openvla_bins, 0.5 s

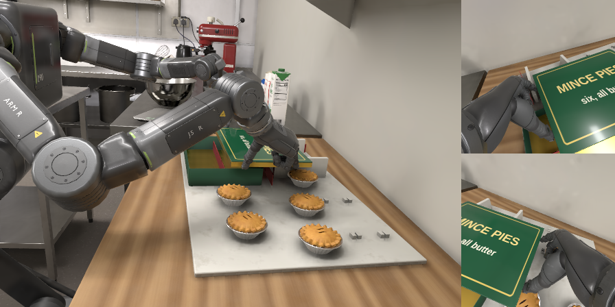R 91 25 794, -12 72 68, 98 0 18, 71, tips 15 -11 123, 16 106 124, 6 44 74, -10 41 65, -22 39 59. L 43 -74 1070, 2 100 -10, -98 0 -19, 69, tips 15 13 123, 15 -98 126, 6 -44 75, -10 -40 66, -22 -39 60. Base. Camera 375, 7 -94 -33

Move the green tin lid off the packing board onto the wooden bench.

75 141 85 128 128 128 179 124 129 127 127 127 128 128 128 128 128 128 128 128 128 128 75 140 85 128 128 128 141 128 127 128 128 127 128 128 128 128 128 128 128 128 128 128 128 128 128
